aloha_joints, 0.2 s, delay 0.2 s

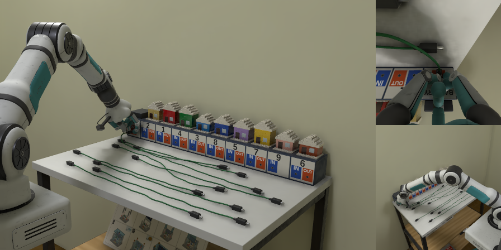R joints -31 50 69 -30 35 16, 776 347 30, 56 0 -83, 67 59 45, 20, tips 0 13 127, -12 11 111, 11 14 145, 14 -19 85, -17 -7 145. Torso joints 541. Base. Camera -357 -831 504, 76 60 -27, 62 -78 2
[-0.540, 0.880, 1.197, -0.527, 0.603, 0.277, 0.13, 0.000, 0.013, 0.127, -0.012, 0.011, 0.111, 0.011, 0.014, 0.145, 0.014, -0.019, 0.085, -0.017, -0.007, 0.145, 0.541, 0.000, 0.000, 0.000]

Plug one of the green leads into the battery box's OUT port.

[-0.544, 0.868, 1.212, -0.496, 0.620, 0.256, 0.18, 0.000, 0.028, 0.101, -0.020, 0.006, 0.096, 0.011, 0.015, 0.146, 0.013, -0.017, 0.093, -0.017, -0.006, 0.146, 0.541, 0.000, 0.000, 0.000]
